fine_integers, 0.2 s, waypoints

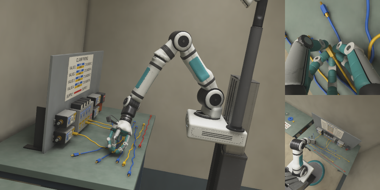R 495 298 27, 12 59 -80, -14 -79 -60, 19, tips 0 -27 146, 13 -5 146, 8 10 146, -8 10 146, -14 -4 147. Base. Camera 285 1620 565, 9 -98 -19, -98 -12 15
49500,29752,2728,-24932,2213,-909,1914,0,-2713,14562,1300,-461,14619,793,981,14581,-799,1020,14599,-1353,-445,14667,0,0,0

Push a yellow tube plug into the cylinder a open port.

49594,29760,2848,-24591,2157,-1021,205,0,-1700,14009,-318,150,13489,-336,-371,13456,329,-434,13474,488,161,13413,-3,0,0
